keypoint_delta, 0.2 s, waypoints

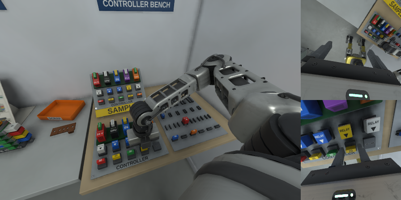R -26 443 230, 0 100 0, 95 0 30, 41. L -331 4 76, 0 100 0, 81 0 58, 110. Base. Head -36 38. Camera 476, 0 62 78, 100 0 0

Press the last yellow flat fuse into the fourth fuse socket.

R500500500 L500500500 B500500500
